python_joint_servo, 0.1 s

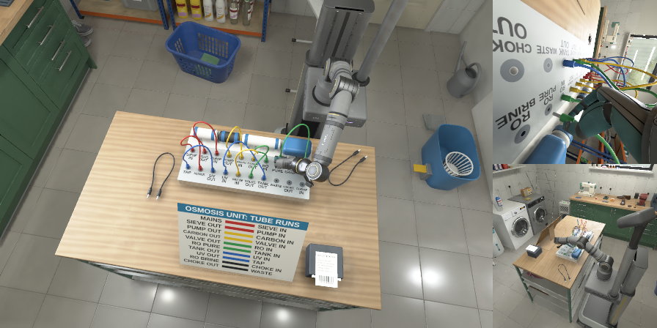R joints 1 53 -11 65 -42 93 63, 462 -196 92, -73 -13 -67, 17 -99 0, 3, tips 13 28 104, 13 49 106, 5 37 53. Torso joints 565. Base. Camera 1065 -273 1191, -45 -5 -89, -14 99 2
arm.servo_j([0.023, 0.920, -0.195, 1.137, -0.727, 1.615, 1.097])
arm.gripper.move(0.003)
arm.move_thumb(0.013, 0.028, 0.104)
arm.move_index(0.013, 0.049, 0.106)
arm.move_middle(0.005, 0.037, 0.053)
torso.move(0.565)
base.move(0.000, 0.000, 0.000)

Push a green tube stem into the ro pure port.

arm.servo_j([0.024, 0.934, -0.194, 1.126, -0.725, 1.612, 1.099])
arm.gripper.move(0.000)
arm.move_thumb(0.013, 0.039, 0.100)
arm.move_index(0.015, 0.038, 0.102)
